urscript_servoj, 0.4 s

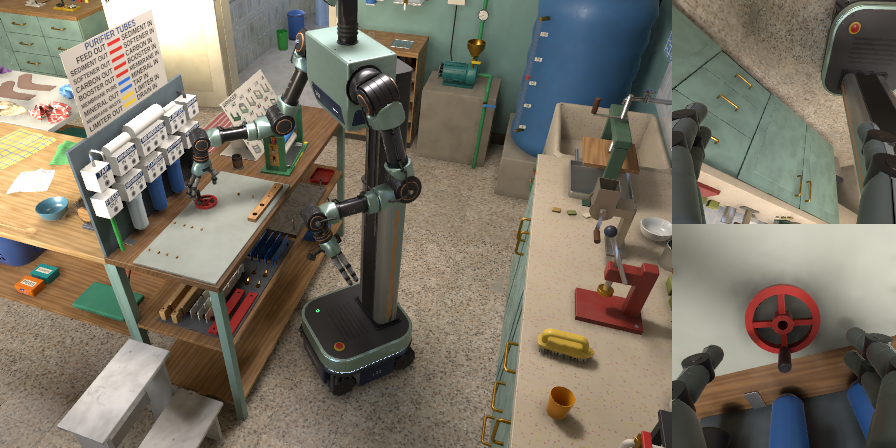R joints 17 10 74 3 -87 -34, 527 -341 89, 7 -12 -99, 86 52 0, 108, tips 0 -63 146, 12 61 147, -12 62 147. L joints -20 8 109 -1 -111 90, 223 312 76, -36 17 -92, -5 -99 -16, 126, tips 0 75 145, 12 -74 147, -12 -74 147. Torso joints 934. Base. Camera 800 1473 1293, -34 -71 -62, -90 44 -1
servoj([0.3030, 0.1732, 1.2978, 0.0463, -1.5268, -0.5873]) # right
rq_move(37) # right
set_thumb([0.000, -0.063, 0.146]) # right
set_index([0.012, 0.061, 0.147]) # right
set_middle([-0.012, 0.062, 0.147]) # right
servoj([-0.3432, 0.1472, 1.9059, -0.0218, -1.9376, 1.5674]) # left
rq_move(0) # left
set_thumb([0.000, 0.075, 0.145]) # left
set_index([0.012, -0.074, 0.147]) # left
set_middle([-0.012, -0.074, 0.147]) # left
set_torso([0.934])
set_base([0.000, 0.000, 0.0000])

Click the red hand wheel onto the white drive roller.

servoj([0.3256, 0.1602, 1.1298, 0.0332, -1.3818, -0.5923]) # right
rq_move(36) # right
set_index([0.012, 0.062, 0.147]) # right
set_middle([-0.012, 0.062, 0.146]) # right
set_base([0.000, 0.000, -0.0002])
